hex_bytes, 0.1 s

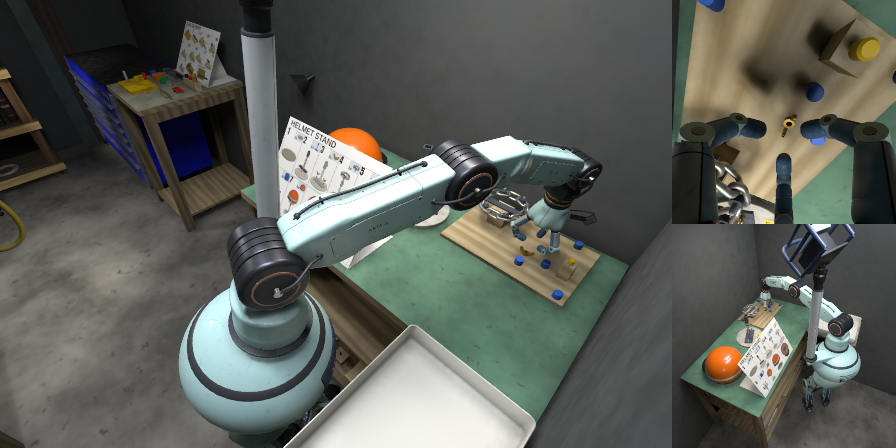R 540 679 688, 3 100 8, -77 7 -64, 41, tips 0 -29 133, 24 14 133, -25 14 133. Base. Camera 738, -1 66 75, 100 1 0

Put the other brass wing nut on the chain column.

80781083A7E880482EB3E800800800800800800800800800800800800
